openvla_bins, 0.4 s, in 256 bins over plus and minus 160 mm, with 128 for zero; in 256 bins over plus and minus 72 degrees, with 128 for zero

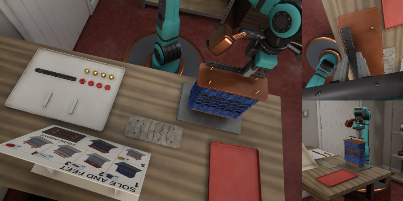R 315 -100 655, -5 40 91, -23 89 -40, 19. Base. Camera 826, 5 -40 -91

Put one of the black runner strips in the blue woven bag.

128 128 128 128 128 128 1 128 128 128
